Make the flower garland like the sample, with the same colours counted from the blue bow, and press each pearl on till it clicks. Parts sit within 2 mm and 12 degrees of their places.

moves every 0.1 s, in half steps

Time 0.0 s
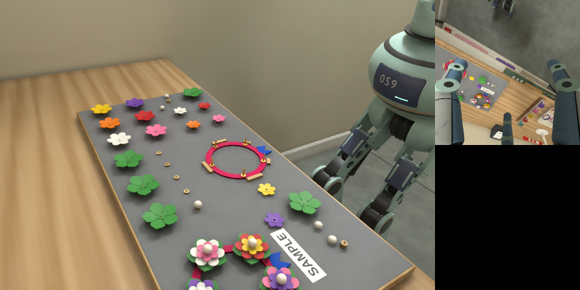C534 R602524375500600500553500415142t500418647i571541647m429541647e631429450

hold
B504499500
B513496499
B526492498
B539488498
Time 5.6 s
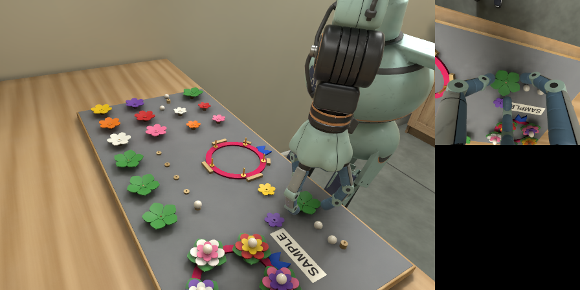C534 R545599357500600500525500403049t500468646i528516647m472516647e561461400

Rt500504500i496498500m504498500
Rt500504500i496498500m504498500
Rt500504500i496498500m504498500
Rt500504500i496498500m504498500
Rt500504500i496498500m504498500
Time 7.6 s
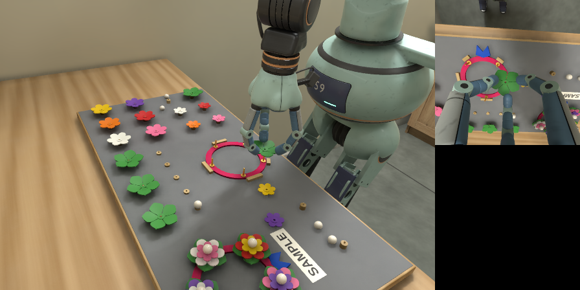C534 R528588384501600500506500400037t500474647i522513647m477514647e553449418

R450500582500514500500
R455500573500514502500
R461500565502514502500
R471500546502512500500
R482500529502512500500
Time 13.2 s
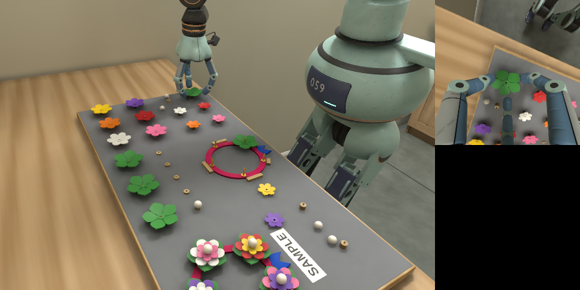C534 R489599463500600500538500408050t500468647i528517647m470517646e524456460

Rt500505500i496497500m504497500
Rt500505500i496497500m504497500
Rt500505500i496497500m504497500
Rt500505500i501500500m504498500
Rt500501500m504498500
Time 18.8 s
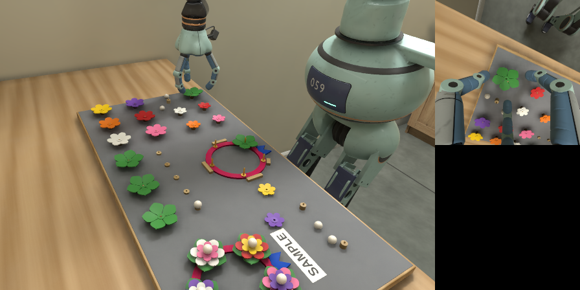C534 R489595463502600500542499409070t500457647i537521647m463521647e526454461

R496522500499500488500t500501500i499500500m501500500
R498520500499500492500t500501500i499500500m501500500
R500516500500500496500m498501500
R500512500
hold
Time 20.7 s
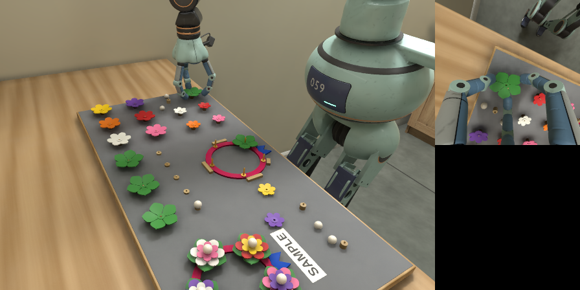C534 R489600463508600499542496409047t500469647i527516647m473516646e522459461

hold
hold
Ri493494497
hold
hold
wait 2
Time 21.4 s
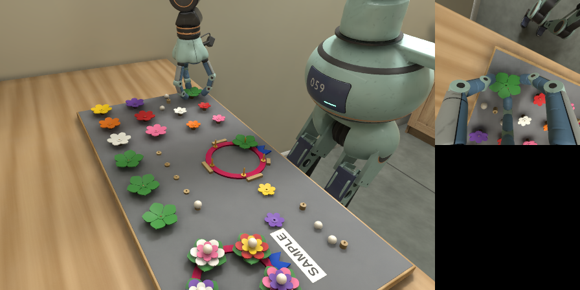C534 R489601463508600499542496409047t500469647i527516646m473516646e522459461

hold
R500498498
hold
R502496500m505494498
hold
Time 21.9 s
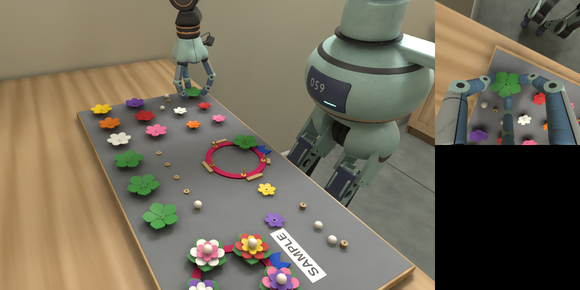C534 R488600463508600499542496409045t500469647i525515645m474516646e522459461

R502498500
R502498500i498496499
R502498500
R504498500t500507498i501498500m501495499
R504498500i498498499m503498499
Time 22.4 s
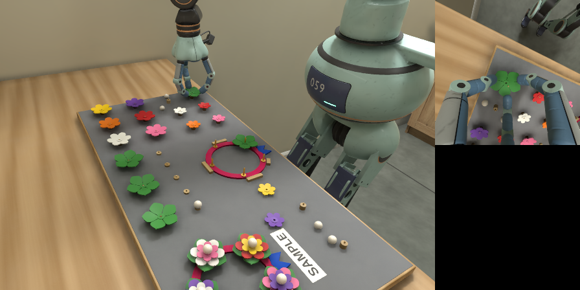C534 R488599463508600499542496409040t500471646i524513645m476513645e523458461

hold
R502498500t500506499i494498499m504498499
R502496500m505498499
hold
hold
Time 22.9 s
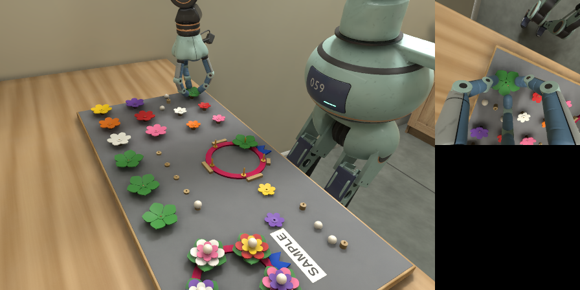C534 R488598463508600499542496409035t500474646i519511644m476515646e523458461

hold
R502496500t500503499i501500500m503497499
R504494500t500497500i506503501m498500500
R510490499500496504500t500491500i512507502m492503501
R516490497501492510500t500490500i513507502m489506501
R520494493501492512500
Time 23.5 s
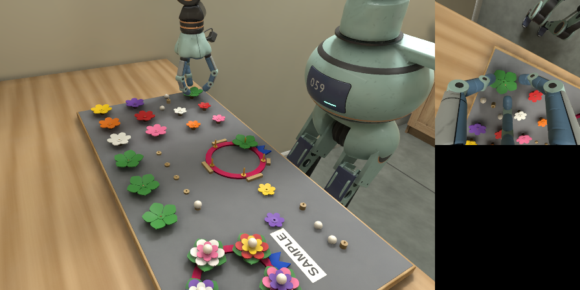C534 R490597462505600500545498411051t500466646i528516646m472517646e525455460

R522498492501494510500t500496500
R516502495
R510504497
hold
hold
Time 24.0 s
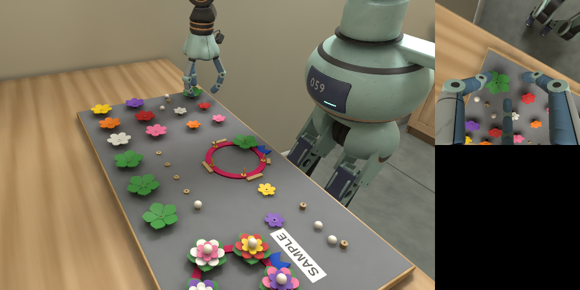C534 R494597461500600500547500412060t500462646i533519646m467519646e527453459

hold
R502502500
R504504500
R506504500
R504504500
R502504500
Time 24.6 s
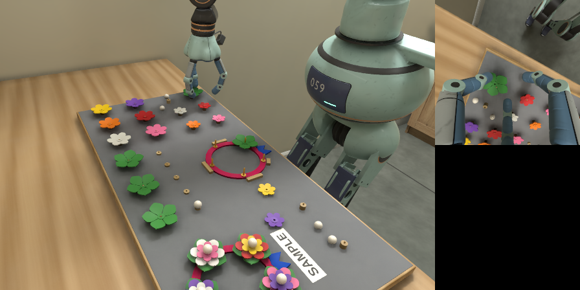C534 R495598461500600500547500412060t500462646i533519646m467519646e527453459

R500506500
R500508500
R500508500t500499501
R500510500
R498512500t500497502
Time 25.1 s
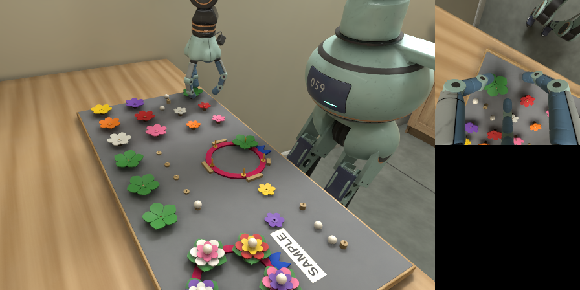C534 R495598461500600501547501412058t500465645i533519646m467519646e526454459

Rt500496502
R500500500500500500500t500495502
R500500498498500498500t500494502
hold
Rt500497501
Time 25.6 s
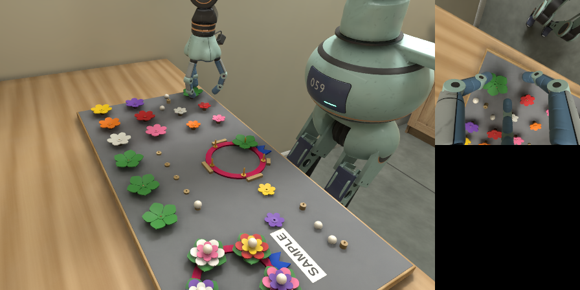C534 R495597461500600501547501412061t500461647i533519646m467519646e527453459

hold
Rt500498501
hold
Rt500501500
Rt500502500
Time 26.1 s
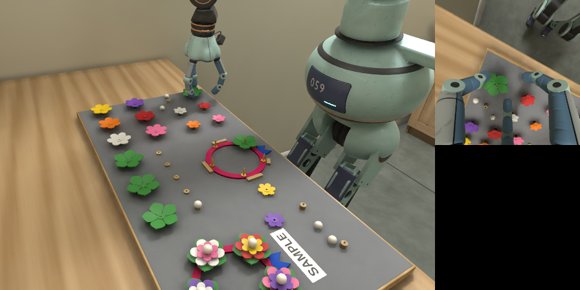C534 R494598461500600501547501412062t500459648i533519646m467519646e527454459

hold
R502500498498500500500t500503499
R502496498t500504499
R502496496t500505499
R500500494t500506499
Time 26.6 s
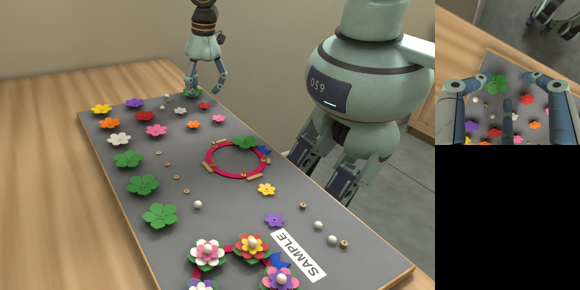C534 R495597461500600500547500412060t500462647i533519646m467519646e527453459

R500504494t500502499
R500508498
R500510500t500499500
R500512500t500498501
R502514500t500496502
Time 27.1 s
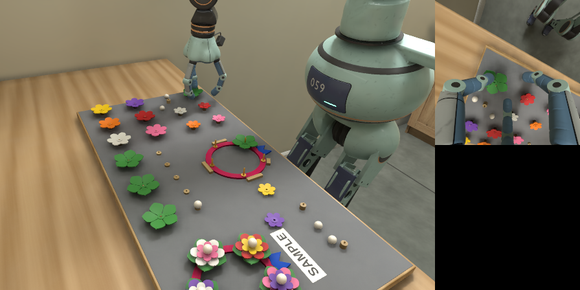C534 R494598460499600501548501412058t500466645i533519646m467519646e526454458

R502516502
R504516502498500496500t500494502
R504518502t500493503
R506520500t500492503
R506522500t500491504
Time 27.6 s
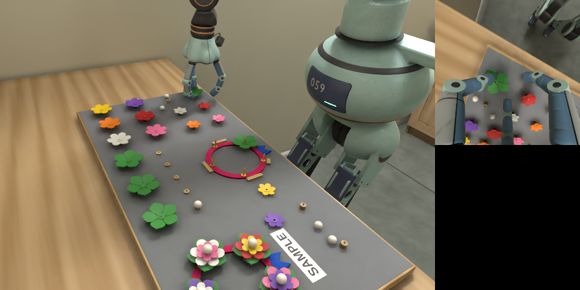C534 R494598460498600502548503412057t500466644i533519646m467519646e526454458

Rt500490504
Rt500489504
Rt500489504
R508522503t500488504
Rt500488505
Rt500487505
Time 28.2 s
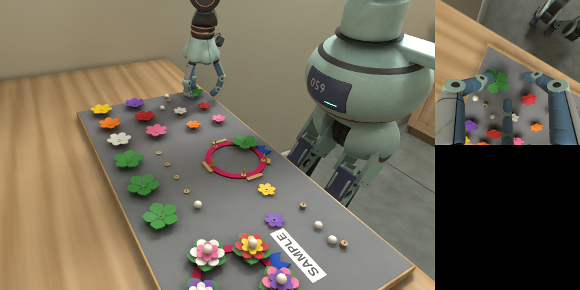C534 R493598460497600503549504413058t500465645i533519646m467519646e526454457

hold
Rt500486504
hold
Rt500486503
Rt500485503
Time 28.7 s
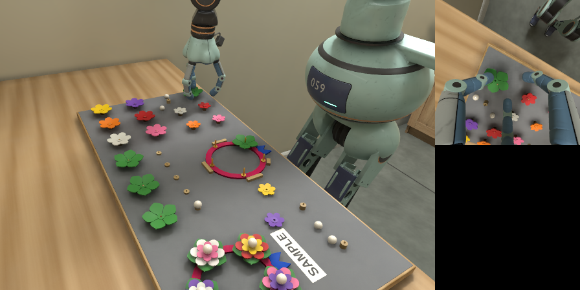C534 R493598460497600503549504413059t500464646i533519646m467519646e527454457

hold
Rt500485503
hold
hold
hold
hold
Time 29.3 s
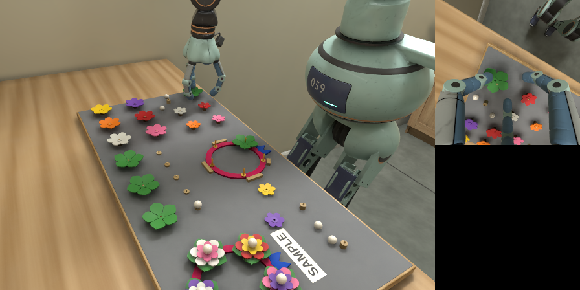C534 R493598460497600503549504413060t500463646i533519646m467519646e527454457

Rt500487503
hold
hold
Rt500488503
hold
hold
Rt500489503
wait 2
Rt500490503
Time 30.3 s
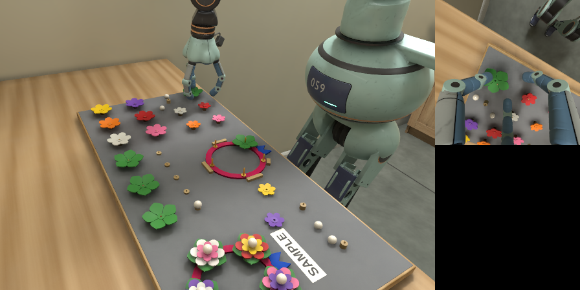C534 R493598460497600503549504413060t500462646i533519646m467519646e527454457

hold
hold
Rt500491502
hold
hold
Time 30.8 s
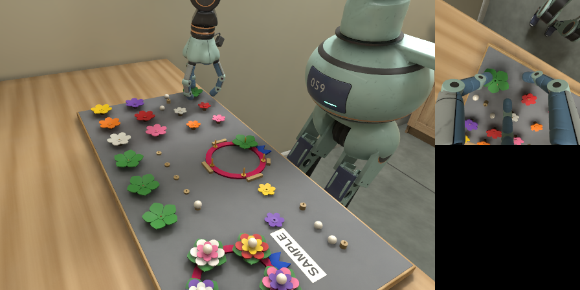C534 R493598460497600503549504413060t500462646i533519646m467519646e526454457

Rt500492503
hold
hold
Rt500492503
Rt500493503
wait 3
Rt500491503i502501500m499501500
R508514503t500489503i503502500m498501500
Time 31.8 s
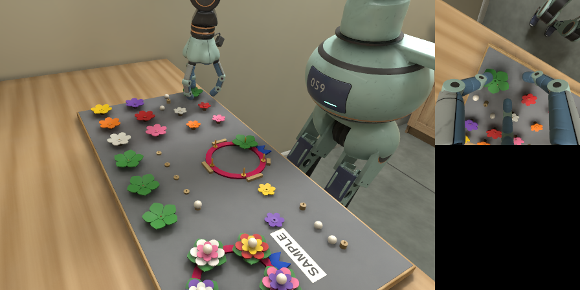C534 R493598460497600503549504413061t500463646i533519646m466520646e526454457

R510506503t500488503
R508496503t500488503
R504490504494506494500
R498488506496516496500
R494490506498528498500t500503499
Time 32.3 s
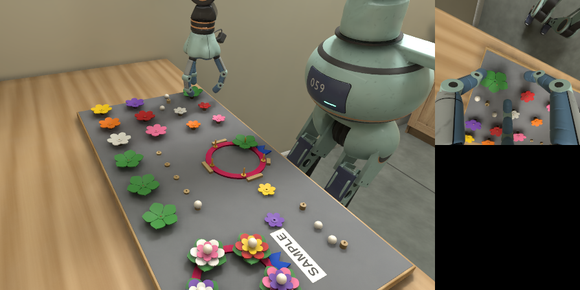C534 R494596461500600500542500409071t500451649i535520646m465520646e528452459

R492494507498534500500t500507498
R489498511498538500500t500507498
R487500513500538500500
R487502513500538500500
R489502513500536500500
